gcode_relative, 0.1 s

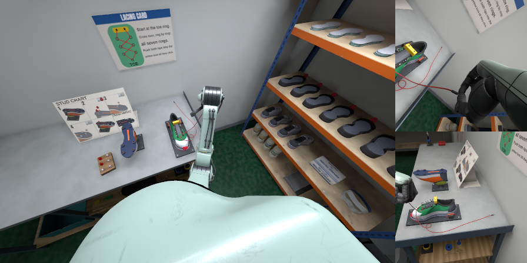R 543 -353 280, 0 -33 -94, 99 -14 5, 0, tips 22 48 129, 25 63 131, 8 54 76, -13 51 68. Base. Camera 94 -37 822, 51 -28 -81, -48 -88 0

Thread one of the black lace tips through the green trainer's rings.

G91 G1 X7.9 Y26.6 Z-4.6 A0.9 B0.9 C3.8 S0.0
